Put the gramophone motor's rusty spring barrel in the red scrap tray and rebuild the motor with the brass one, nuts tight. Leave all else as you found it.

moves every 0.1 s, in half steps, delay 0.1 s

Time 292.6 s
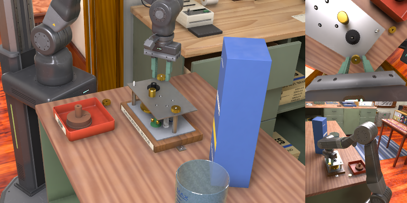C531 R510684591500600500405500532037e446580641

R497500500500402500500
R497498500500430500500
R498498501500462500500
hold
hold
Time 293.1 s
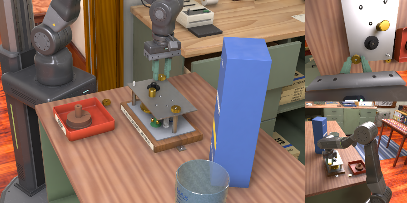C531 R510684591500600500409500458028e446580641

R497500502500498500500
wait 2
R497500502500522500500
R497500502500550500500
R497500502500584500500
R497500502500608500500
R497500500500620500500
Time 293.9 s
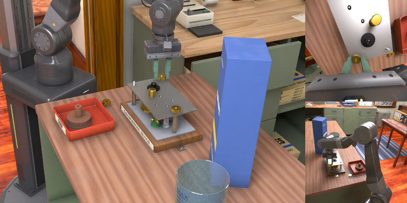C531 R510684591500600500401500487028e446580641

R497500500500624500500
R494500499500626500500
R496500501500626500500
R494500502501626502500
R494498502501624502500
